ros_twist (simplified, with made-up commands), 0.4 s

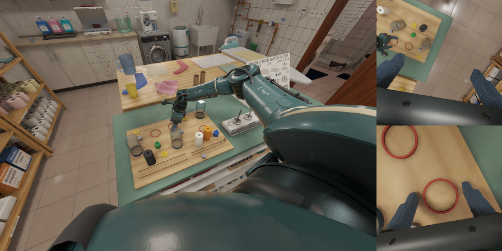R 587 -269 24, 18 31 -93, 89 -46 2, 73. L 416 29 569, 0 0 -100, 0 100 0, 110. Base. Head -34 46. Camera 96 -46 564, 57 -39 -72, -57 -82 0

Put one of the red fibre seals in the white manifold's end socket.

right_twist: {linear: {x: 0.000, y: 0.000, z: -0.001}, angular: {x: 0.00, y: 0.00, z: 0.00}}
right_gripper: {position: 0.054}
left_twist: {linear: {x: 0.000, y: 0.000, z: 0.000}, angular: {x: 0.00, y: 0.00, z: 0.00}}
left_gripper: {position: 0.110}
cmd_vel: {linear: {x: 0.000, y: 0.000}, angular: {z: 0.000}}
head: {pan: 0.00, tilt: 0.00}
